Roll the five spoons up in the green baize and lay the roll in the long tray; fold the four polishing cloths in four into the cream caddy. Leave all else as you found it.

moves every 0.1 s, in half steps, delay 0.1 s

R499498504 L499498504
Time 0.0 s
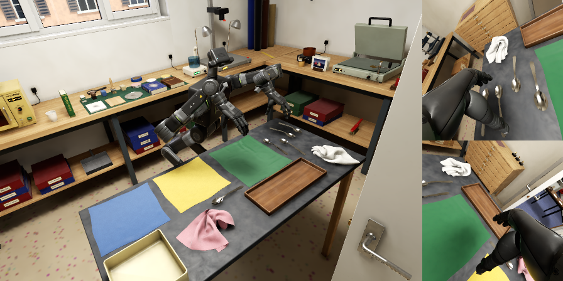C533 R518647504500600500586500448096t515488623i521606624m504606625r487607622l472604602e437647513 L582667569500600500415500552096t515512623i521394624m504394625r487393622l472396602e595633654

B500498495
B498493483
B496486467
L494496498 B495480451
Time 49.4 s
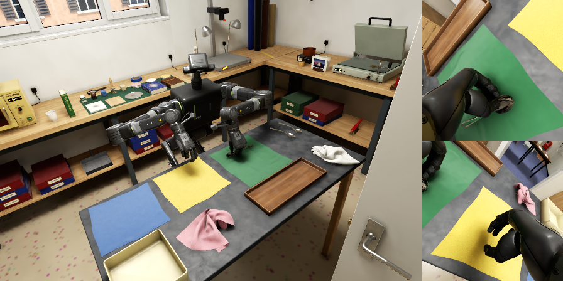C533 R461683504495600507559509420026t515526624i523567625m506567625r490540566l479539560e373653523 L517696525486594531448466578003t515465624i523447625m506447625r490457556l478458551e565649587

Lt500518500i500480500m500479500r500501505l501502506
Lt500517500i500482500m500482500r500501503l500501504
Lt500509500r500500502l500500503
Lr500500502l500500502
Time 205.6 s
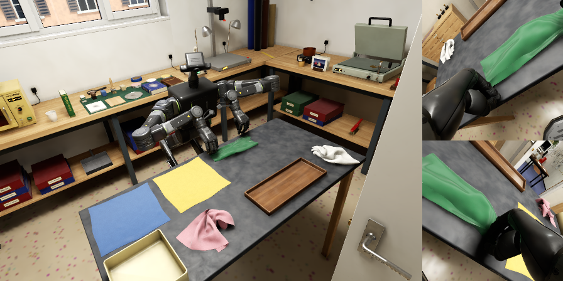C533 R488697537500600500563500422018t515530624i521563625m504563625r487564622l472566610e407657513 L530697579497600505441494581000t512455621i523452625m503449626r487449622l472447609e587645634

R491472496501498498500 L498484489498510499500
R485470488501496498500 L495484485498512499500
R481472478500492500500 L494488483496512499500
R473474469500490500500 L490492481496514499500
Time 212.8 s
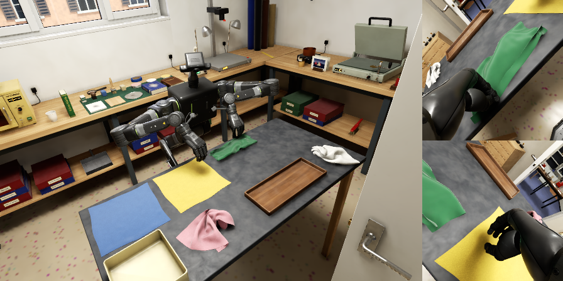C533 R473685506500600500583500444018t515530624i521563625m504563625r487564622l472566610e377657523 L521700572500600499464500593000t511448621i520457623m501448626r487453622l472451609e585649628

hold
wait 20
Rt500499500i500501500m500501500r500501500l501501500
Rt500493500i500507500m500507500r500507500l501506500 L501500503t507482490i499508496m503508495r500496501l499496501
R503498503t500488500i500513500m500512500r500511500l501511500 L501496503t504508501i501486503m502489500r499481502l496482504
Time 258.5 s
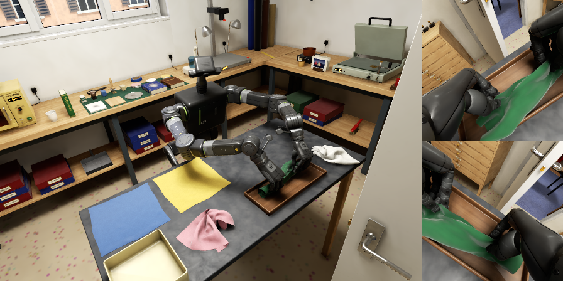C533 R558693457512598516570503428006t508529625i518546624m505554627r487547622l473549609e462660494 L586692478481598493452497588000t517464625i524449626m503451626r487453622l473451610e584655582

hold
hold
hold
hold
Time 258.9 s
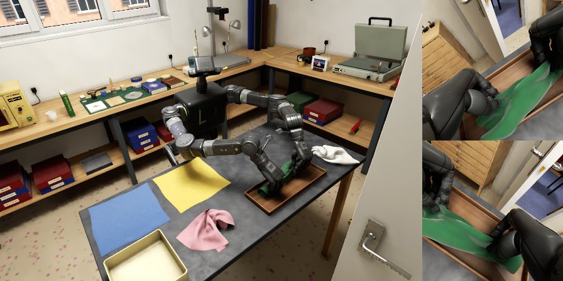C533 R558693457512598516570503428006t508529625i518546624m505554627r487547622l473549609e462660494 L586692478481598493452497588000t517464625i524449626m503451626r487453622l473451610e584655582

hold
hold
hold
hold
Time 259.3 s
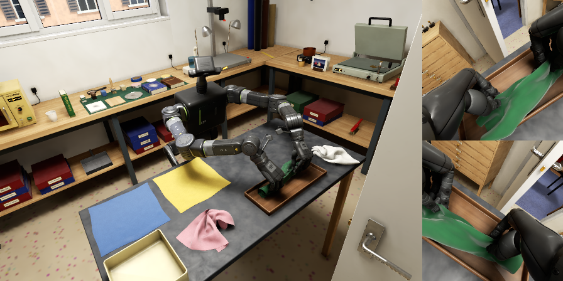C533 R558693457512598516570503428006t508529625i518546624m505554627r487547622l473549609e462660494 L586692478481598493452497588000t517464625i524449626m503451626r487453622l473451610e584655582

hold
hold
hold
hold
hold
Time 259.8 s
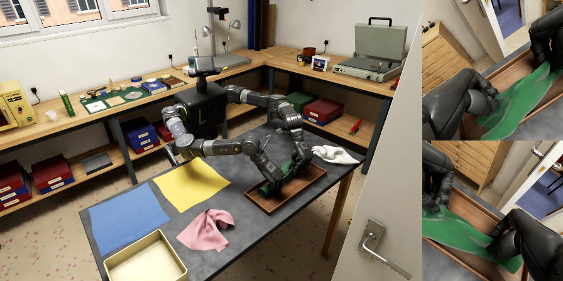C533 R558693457512598516570503428006t508529625i518546624m505554627r487547622l473549609e462660494 L586692478481598493452497588000t517464625i524449626m503451626r487453622l473451610e584655582

hold
hold
hold
hold
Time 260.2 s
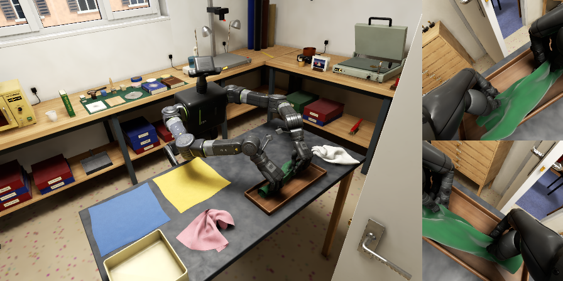C533 R558693457512598516570503428006t508529625i518546624m505554627r487547622l473549609e462660494 L586692478481598493452497588000t517464625i524449626m503451626r487453622l473451610e584655582

hold
hold
hold
hold
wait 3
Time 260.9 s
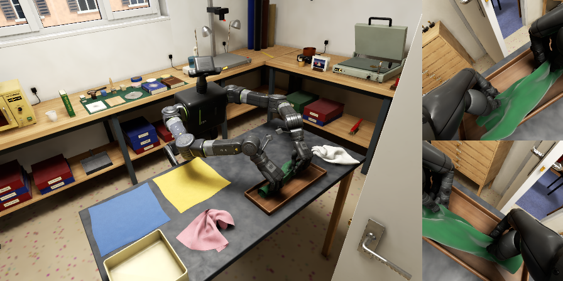C533 R558693457512598516570503428006t508529625i518546624m505554627r487547622l473549609e462660494 L586692478481598493452497588000t517464625i524449626m503451626r487453622l473451610e584655582

hold
hold
hold
hold
hold
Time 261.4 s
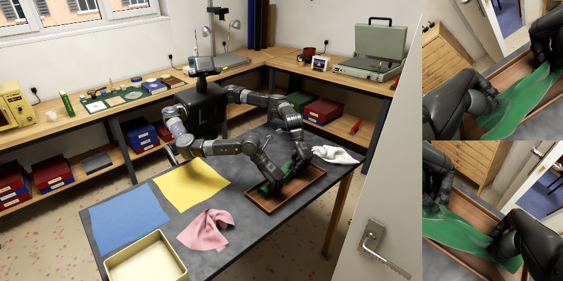C533 R558693457512598516570503428006t508529625i518546624m505554627r487547622l473549609e462660494 L586692478481598493452497588000t517464625i524449626m503451626r487453622l473451610e584655582

hold
hold
hold
hold
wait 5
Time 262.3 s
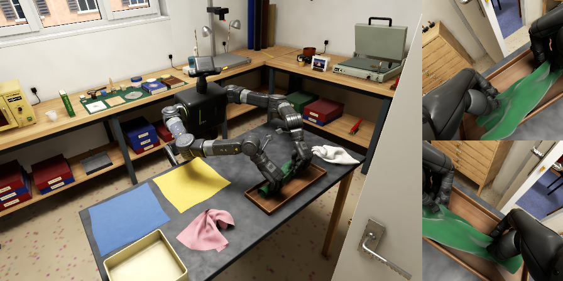C533 R558693457512598516570503428006t508529625i518546624m505554627r487547622l473549609e462660494 L586692478481598493452497588000t517464625i524449626m503451626r487453622l473451610e584655582

hold
hold
hold
hold
hold
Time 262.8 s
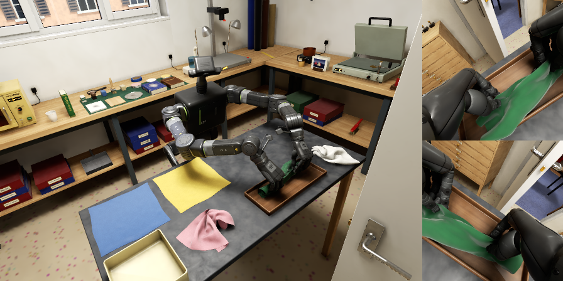C533 R558693457512598516570503428006t508529625i518546624m505554627r487547622l473549609e462660494 L586692478481598493452497588000t517464625i524449626m503451626r487453622l473451610e584655582

hold
hold
hold
R500486500 L500490500
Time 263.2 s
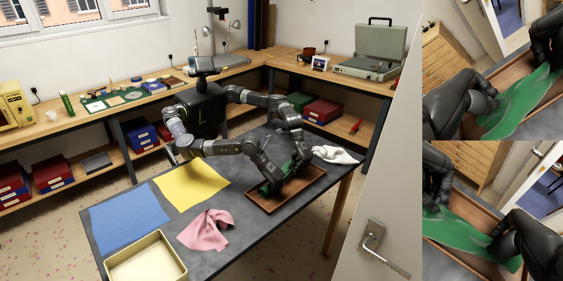C533 R558693457512598516570503428006t508529625i518546624m505554627r487547622l473549609e462660494 L586692478481598493452497588000t517464625i524449626m503451626r487453622l473451610e584655582

R503476499 L501482498498502499500
R504470495490500492500e494486498 L503474497490502492500
R504470495480500484500 L503472497480500486500
R502472494474500479500 L503472497473500481500e523496530
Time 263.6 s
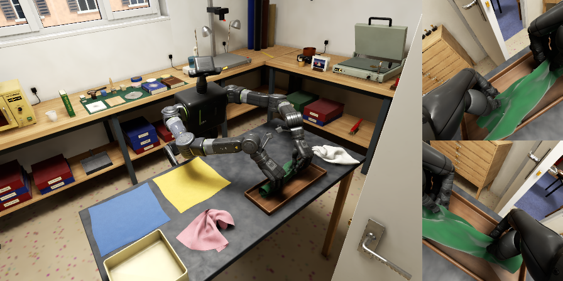C533 R559689455517598510570495428006t508529625i518546624m505553627r487547622l473549609e460658493 L587688477485598487453504588000t517464625i524449626m503452626r487453622l473451610e585654583

R502474494474500479500 L503474497472500479500
R504476495474500479500 L504476495474500479500
R504478495475502480500 L504482495475500482500
R503484497483500487500 L503486497483500489500
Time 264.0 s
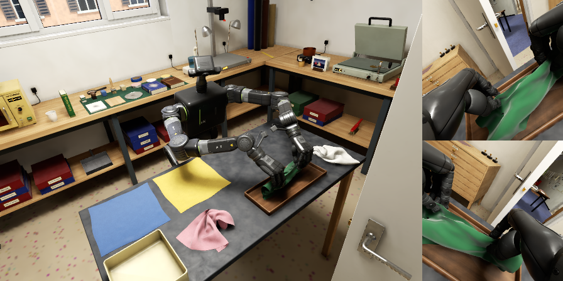C533 R561685454528596494568476431006t508529625i518546624m505553627r487547622l473549609e455659491 L588684475497596471454524586000t517464625i524449626m503452626r487453622l473451610e588653588

hold
R499496502499500497500
hold
hold
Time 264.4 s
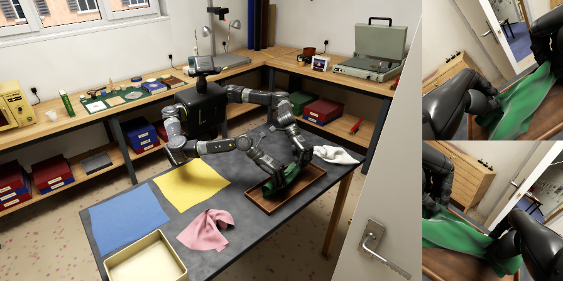C533 R561684453532594489566469432005t508529625i518545624m505553627r487547622l473549609e452660491 L589683474500594466455530584000t517464625i524449626m503452626r487453622l473451610e590654590

hold
hold
hold
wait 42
R500482500489500494500 L501484498490500492500
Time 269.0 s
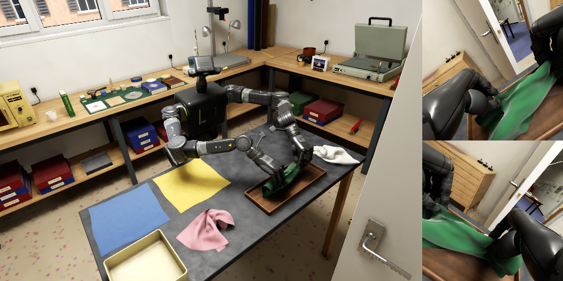C533 R561684453532594489566469432005t508529625i518545624m505553627r487547622l473549609e452660491 L589683474500594466455530584000t517464625i524449626m503452626r487453622l473451610e590654590

R501468496480500486500 L505470493480500484500
R505460493475500480500 L508460490475502480500
R509462488475500480500 L509458488474502479500
R513464483475500480500 L513458483473500481500
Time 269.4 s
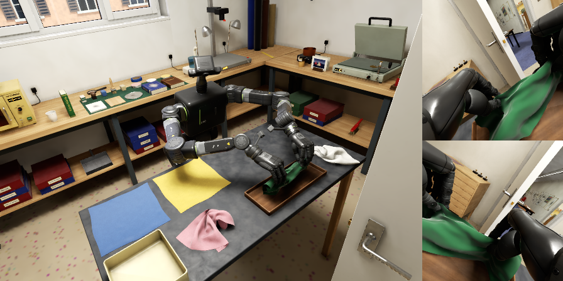C533 R562678451541589478563455437005t508529625i518545624m505553627r487547622l473549609e450661490 L590677472509589455459545580000t517464625i524449626m503451626r487453622l473451610e591655591

R517466478473500481500 L517462478473500481500e498508495
R521468474474500479500 L521464474475500482500
R522472470474500479500 L522468470475500480500
R523480466475500480500 L525474469473500481500
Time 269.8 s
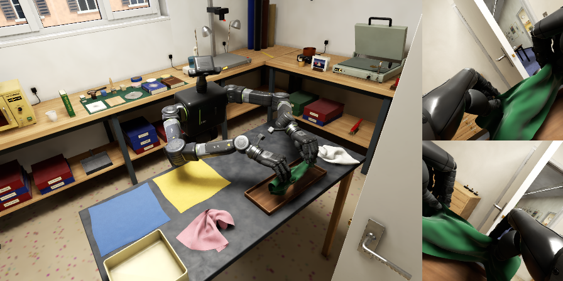C533 R567671445553575461555435448005t508529625i518545624m505553627r487547622l473549609e451665491 L595669465521576438467565569000t517464625i524449626m503451626r487453622l473451610e590657590

R525490467475500482500 L525484467473500481500
R525500467475500482500 L525496467475500482500
R523510468477500483500 L525504469477500483500
R517518477485500488500e532540518 L520514475485500488500
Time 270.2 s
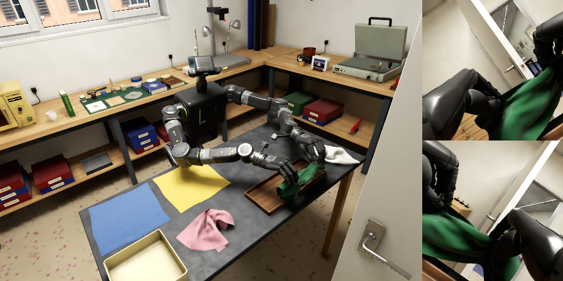C533 R572670438560563451548422459005t508529625i518545624m505553627r487547622l473549609e455671493 L600667459528563428475577558000t517464625i524450626m503451626r487453622l473451610e588663587

R512524485e527526514 L513520483
R505524491e517520511 L505522493
R501526498e511520511 L502522501498500499500
Re506514507 L500516504
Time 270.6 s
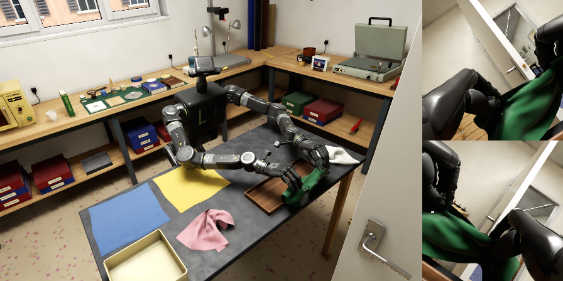C533 R575676434562559448545419462005t508529625i518545624m505553627r487547622l473549609e460677495 L602672455530559425478581555000t517464625i524450626m503451626r487453622l473451610e584670584

L499504504
R497498503
hold
L499496502
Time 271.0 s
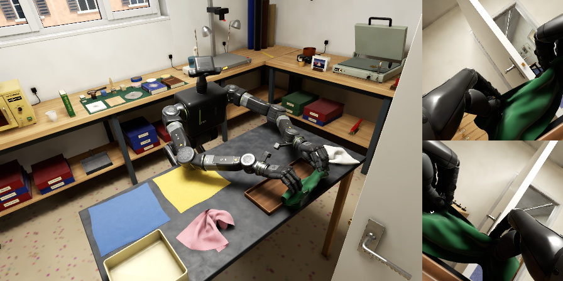C533 R575677435562559448545419462005t508529625i518545624m505553627r487547622l473549609e460679496 L602673455530558425478581554000t517464625i524450626m503451626r487453622l473451610e584672584

hold
hold
hold
hold
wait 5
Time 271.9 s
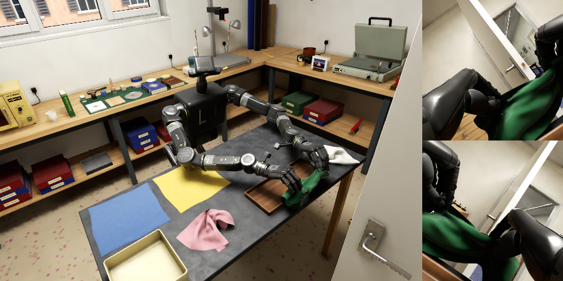C533 R575677435562559448545419462005t508529625i518545624m505553627r487547622l473549609e460679496 L602673455530559425478581554000t517464625i524450626m503451626r487453622l473451610e584672584

hold
hold
hold
hold
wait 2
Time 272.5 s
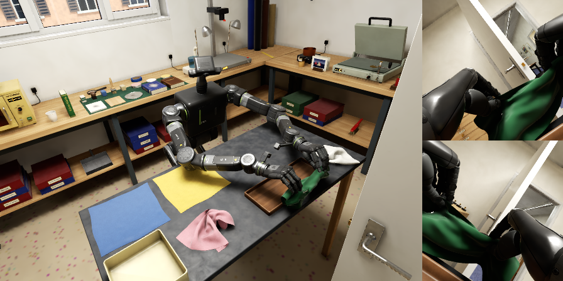C533 R575677435562559448545419462005t508529625i518545624m505553627r487547622l473549609e460679496 L602673455530559425478581554000t517464625i524450626m503451626r487453622l473451610e584672584

hold
hold
hold
hold
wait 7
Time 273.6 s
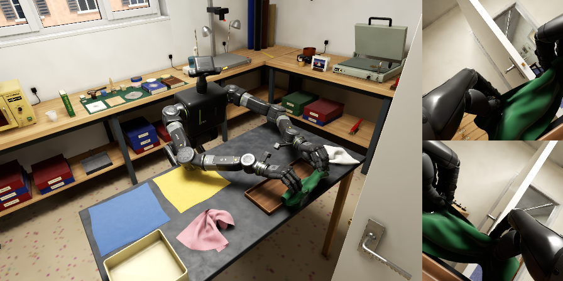C533 R575677435562559448545419462005t508529625i518545624m505553627r487547622l473549609e460679496 L602673455530559425478581554000t517464625i524450626m503451626r487453622l473451610e584672584

hold
hold
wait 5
R492502510 L494506511
R487508518 L487514518
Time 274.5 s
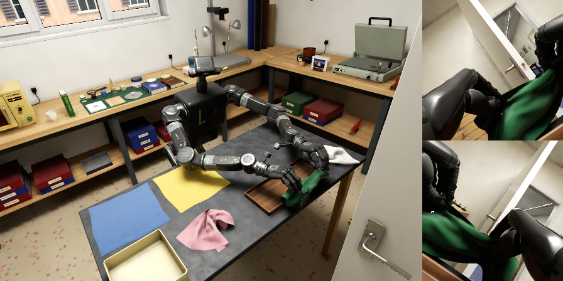C533 R575677435562559448545419462005t508529625i518545624m505553627r487547622l473549609e460680496 L602673455530559425478581554000t517464625i524450626m503451626r487453622l473451610e584672584

R483514523503500503500 L482520525503498503500
R482514525509500505500 L482518525509500505500e513492516
R482514525512500509500 L482520525512500509500
R482512525512500509500e479480488 L484518526514500509500
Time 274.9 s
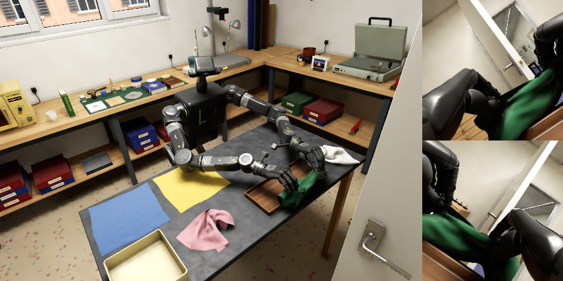C533 R572680438561561450546421460005t508529625i518545624m505553627r487547622l473549609e456681495 L599677459529561426476579556000t517464625i524450626m503451626r487453622l473451610e586674587

R482514525512500509500 L482518525514500509500
R480514525514500509500 L482518525512500509500
R482512525514500509500 L482518525512500509500
R483512523514500509500 L482518525514500509500
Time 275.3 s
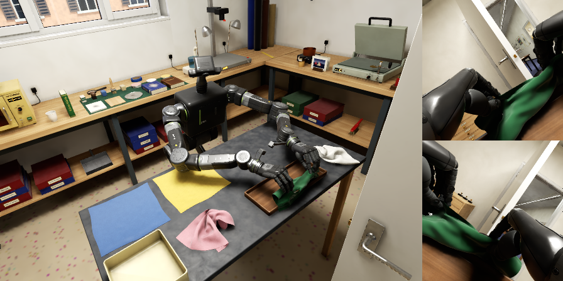C533 R569684443557569455551427454005t508529625i518545624m505553627r487547622l473549609e451678493 L596682464525569432471573562000t517464625i524450626m503451626r487453622l473451610e589672590

R485512524517500513500 L485516522519500511500
R486510520522500517500 L484514520524502515500
R487510518527498519500 L487512518527502519500e504454495
R487510517527498519500 L488512515527502519500e499456491
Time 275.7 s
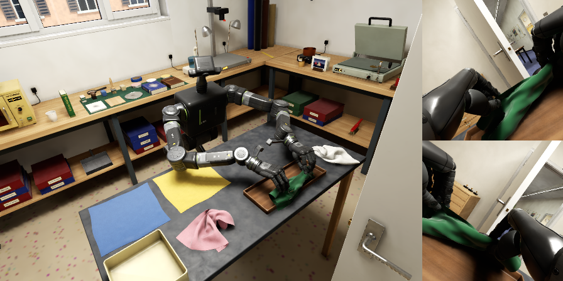C533 R565688448550579465557439444005t508529625i518545624m505553627r487547622l473549609e449673491 L593686468518579442464560571000t518465625i525448626m504454625r487453622l473451610e591666592

R491508514526500521500 L491510514527500519500e496460488
R493508512526500521500 L489508511527500519500
R494508511526500521500 L492506510527500519500
R495506509527500519500 L493502506525502518500
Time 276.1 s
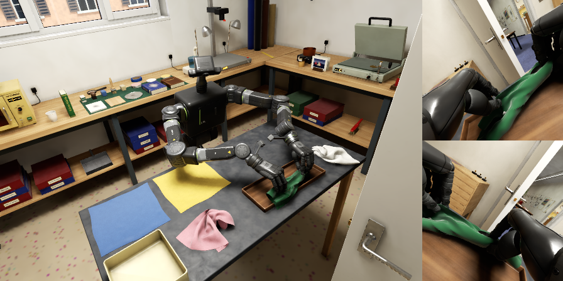C533 R563690450540589478563456436005t508529625i518545624m505553626r487547622l473549609e451667491 L591689471509589455458544579000t519465625i525448626m504455624r487453622l473451610e591661591

R495504507528500521500e533470508 L494500504527502519500
R498504506528500521500e539470510 L496500505528502521500
R499504504528500521500 L494500504528502521500
R500502504527500519500 L497500503525502518500
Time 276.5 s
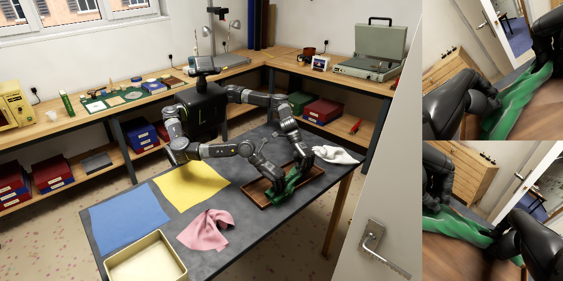C533 R562691451527596495568477430005t508529625i518545623m505552626r487547622l473549609e456662492 L590691472496596472454523586000t519465625i525448626m504456624r487453622l473451610e587656586

R500498504517500511500 L497498503517500511500
R500502504509500505500 L497498503507500505500
hold
hold
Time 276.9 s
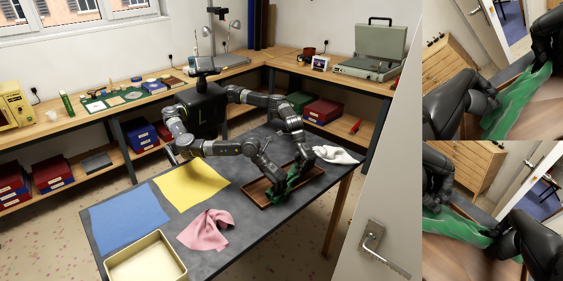C533 R562692452519598507569492428005t508529625i518545623m505552626r487547622l473549609e462659494 L590691473487598484453508588000t520465625i524448626m504456624r487453622l473451610e583655581

R499500502
hold
hold
hold
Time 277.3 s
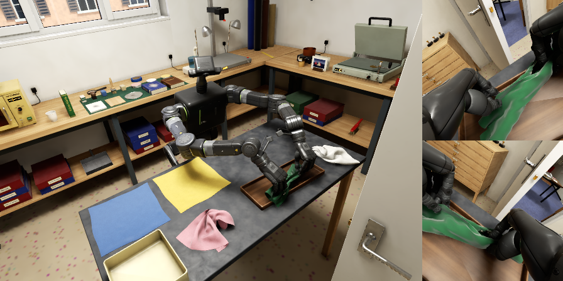C533 R561692452518598508569493428005t508529625i518544623m505552626r487547622l473549609e462659494 L589691473487598484453508588000t520465625i524448626m504456624r487453622l473451610e584655581

hold
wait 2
Rt509528491
hold
hold
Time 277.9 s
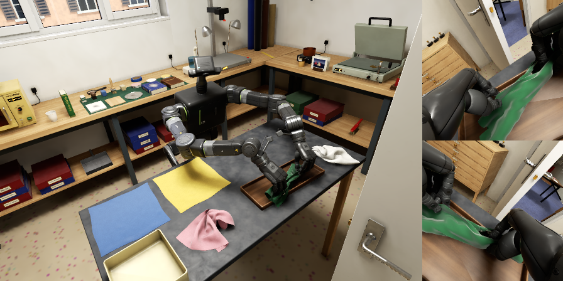C533 R561692452518598508569493428005t508529625i518544623m505552626r487547622l473549609e462659494 L589691473487598484453508588000t520465625i524448626m504456624r487453622l473451610e584655581

hold
hold
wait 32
R503486497 L501488498
R507474494 L504478495
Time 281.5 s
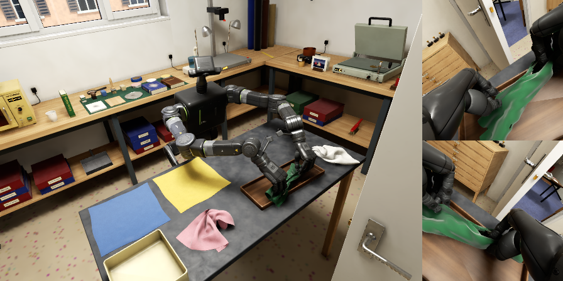C533 R561692452518598508569493428005t508529625i518544623m505552626r487547622l473549609e462659494 L589691473488598484453508588000t520465625i524448626m504456624r487453622l473451610e584655581

R507462492 L505468493
R505456493 L504464495
R501454496 L501458498
R500454500 L499458502
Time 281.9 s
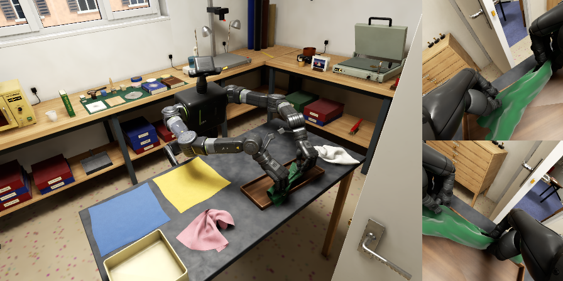C533 R563687451518598508569493428005t508529625i518545623m505552626r487547622l473549609e465656495 L591686471487598484453508588000t520465625i524449626m504456624r487453622l473451610e582653579

R497454503 L499456504
R495454507 L497456507
R493458508 L495458509e494476498
R491462512 L491462512e497476501
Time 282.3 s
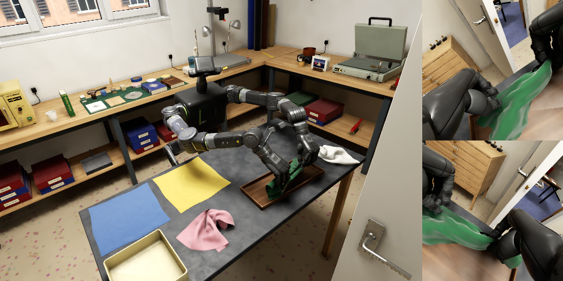C533 R563678451519598508569492428005t508529625i518545624m505552626r487547622l473549609e466652496 L591679471487598484453508588000t519465625i524449626m504455625r487453622l473451610e580649579

R488464515 L490466515
R487468517 L489470517
R491482512 L491482514
hold
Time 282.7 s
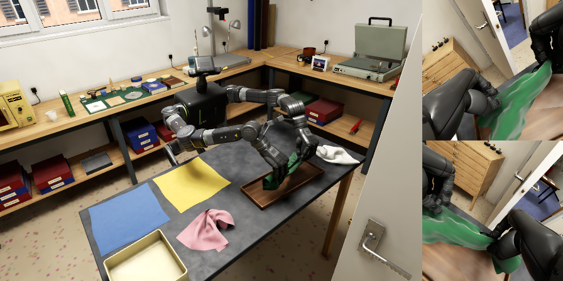C533 R561671453519598507569492428005t508529625i518545624m505552626r487547622l473549609e464649495 L589672474488598484453509588000t519465625i524449626m504454625r487453622l473451610e582644581

L499498504
hold
hold
R497494503
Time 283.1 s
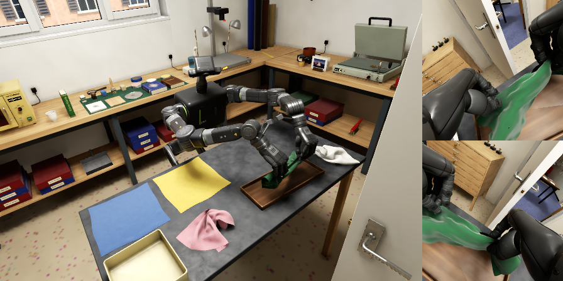C533 R561671453519598508569492428005t508529625i518545624m505552626r487547622l473549609e464649495 L589672474487598484453508588000t519465625i524449626m504454625r487453622l473451610e582644581

hold
hold
hold
hold
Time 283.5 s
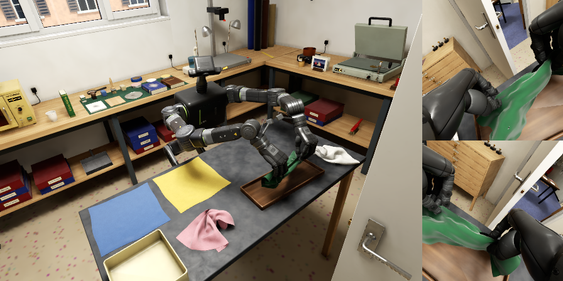C533 R561671453519598507569492428005t508529625i518545624m505552626r487547622l473549609e464649495 L589671474487598484453508588000t519465625i524450626m504454625r487453622l473451610e582644581

hold
hold
hold
hold
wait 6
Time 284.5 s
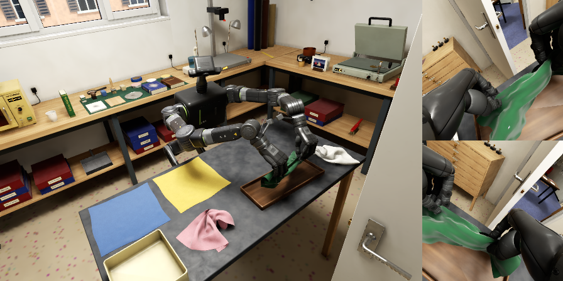C533 R561671453519598507569492428005t508529625i518545624m505552626r487547622l473549609e464649495 L589671474487598484453508588000t519465625i524450626m504454625r487453622l473451610e582644581

hold
hold
hold
hold
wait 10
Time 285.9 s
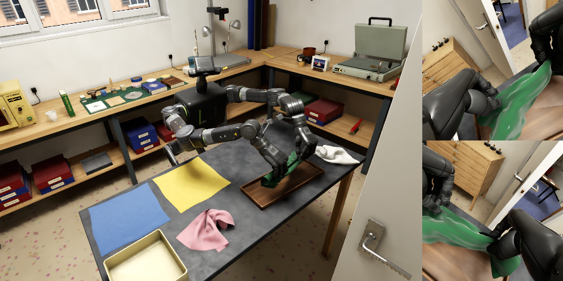C533 R561671453519598507569492428005t508529625i518545624m505552626r487547622l473549609e464649495 L589671474487598484453508588000t519465625i524450626m504454625r487453622l473451610e582644581

hold
hold
hold
hold
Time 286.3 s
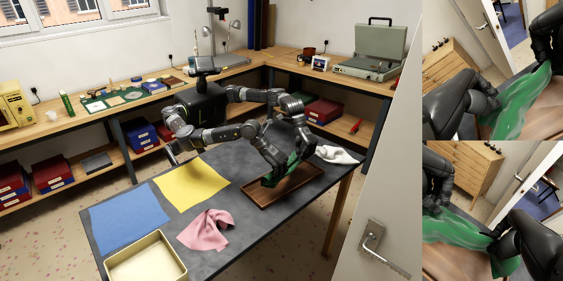C533 R561671453519598507569492428005t508529625i518545624m505552626r487547622l473549609e464649495 L589671474487598484453508588000t519465625i524450626m503453625r487453622l473451610e582644581

hold
hold
hold
hold
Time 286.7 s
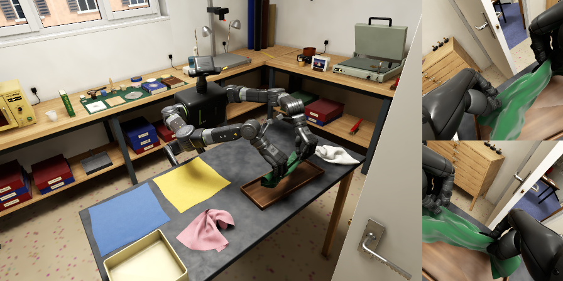C533 R561671453519598507569492428005t508529625i518545624m505552626r487547622l473549609e464649495 L588671474487598484453508588000t519465625i524450626m503453625r487453622l473451610e582644581

hold
hold
hold
hold
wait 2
